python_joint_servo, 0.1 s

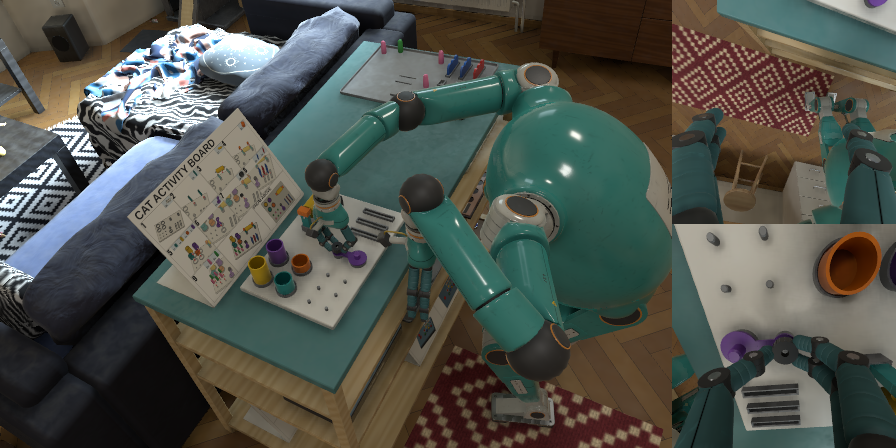R joints 131 4 -73 47 93 -95 87, 501 193 852, -1 -1 -100, 96 -27 0, 17, tips 0 -18 145, 12 17 146, -12 15 146. L joints 135 132 -61 136 -48 114 -47, 241 377 1008, 0 0 -100, 0 -100 0, 126, tips 0 75 145, 12 -74 147, -12 -74 147. Torso joints 330. Base. Camera 75 1052 1923, 30 -62 -72, -94 -29 -14
right.servo_j([2.283, 0.073, -1.270, 0.827, 1.628, -1.651, 1.519])
right.gripper.move(0.017)
right.move_thumb(0.000, -0.018, 0.145)
right.move_index(0.012, 0.017, 0.146)
right.move_middle(-0.012, 0.015, 0.146)
left.servo_j([2.354, 2.304, -1.061, 2.369, -0.834, 1.985, -0.817])
left.gripper.move(0.126)
left.move_thumb(0.000, 0.075, 0.145)
left.move_index(0.012, -0.074, 0.147)
left.move_middle(-0.012, -0.074, 0.147)
torso.move(0.330)
base.move(0.000, 0.000, 0.000)

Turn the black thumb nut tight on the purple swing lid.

right.servo_j([2.336, 0.070, -1.308, 0.795, 1.686, -1.645, 1.644])
right.gripper.move(0.003)
right.move_thumb(0.000, 0.000, 0.137)
right.move_index(0.012, 0.005, 0.141)
right.move_middle(-0.012, 0.002, 0.141)
left.servo_j([2.366, 2.291, -1.027, 2.343, -0.812, 2.016, -0.806])
torso.move(0.320)
